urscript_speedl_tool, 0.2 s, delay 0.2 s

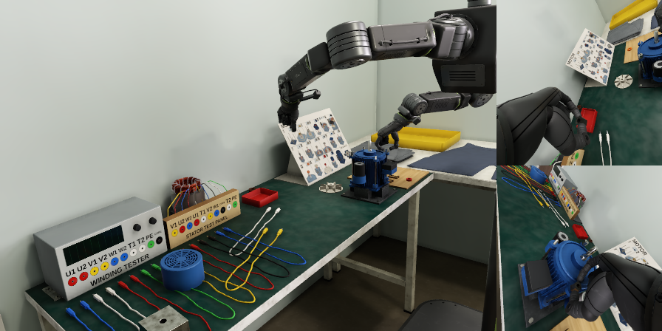R 505 452 1528, -2 100 2, -99 -3 13, 11, tips 16 22 91, 17 54 92, 6 37 53, -9 36 47, -18 35 43. L 128 306 1347, 0 100 1, 9 1 -100, 4, tips 14 -27 90, 15 -48 92, 5 -38 52, -9 -35 47, -18 -35 42. Base. Camera 627, -2 29 96, 100 8 0

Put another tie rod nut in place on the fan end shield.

speedl(in_tool([0.000, 0.001, -0.045, 0.00, 0.00, 0.00]), a=5) # right
rq_move(213) # right
set_thumb([0.000, 0.000, 0.000]) # right
set_index([-0.005, -0.005, 0.001]) # right
set_middle([0.000, -0.003, 0.013]) # right
set_ring([0.000, -0.001, 0.015]) # right
set_little([0.001, -0.002, 0.005]) # right
speedl(in_tool([0.000, 0.000, 0.000, 0.00, 0.00, 0.00]), a=5) # left
rq_move(255) # left
set_thumb([0.000, 0.000, 0.000]) # left
set_index([0.000, 0.000, 0.000]) # left
set_middle([0.000, 0.000, 0.000]) # left
set_ring([0.000, 0.000, 0.000]) # left
set_little([0.000, 0.000, 0.000]) # left
set_base([0.000, 0.000, 0.00])
